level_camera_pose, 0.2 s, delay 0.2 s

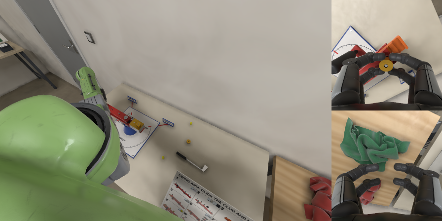R 653 650 -235, 0 100 0, -98 0 21, 28, tips 18 -22 130, 18 22 130, -18 22 130, -18 -22 130. L -461 683 585, 0 100 -1, -25 1 97, 6, tips 19 12 130, 18 -10 130, -18 -10 130, -18 10 129. Base. Camera 846, 0 79 61, 100 0 0
R663663191500600500402500521028t500500500i500500500m500500500r500500500 L385671396500600499475501597006t500500500i500500500m500500500r500500500 B500500500

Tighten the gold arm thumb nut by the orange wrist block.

Ri500501500 L385671396500600499474501596016t500504500i500495501m500494501r500506501
